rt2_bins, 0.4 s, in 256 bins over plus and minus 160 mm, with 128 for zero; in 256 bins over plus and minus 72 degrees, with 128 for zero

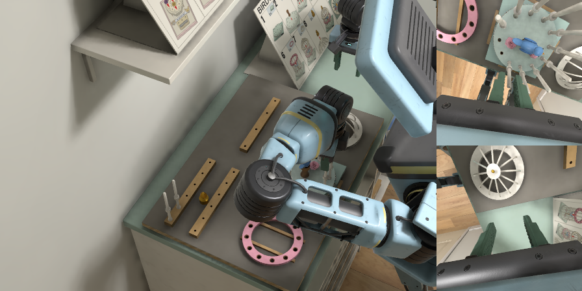R 416 -252 978, 0 0 -100, 100 1 0, 52. L 346 62 955, 0 0 -100, 16 -99 0, 17. Base. Camera 41 997 2196, 35 -53 -77, -87 -49 -6

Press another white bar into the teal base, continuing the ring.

0 128 128 128 128 128 128 135 155 155 166 128 128 128 199 128 128 128
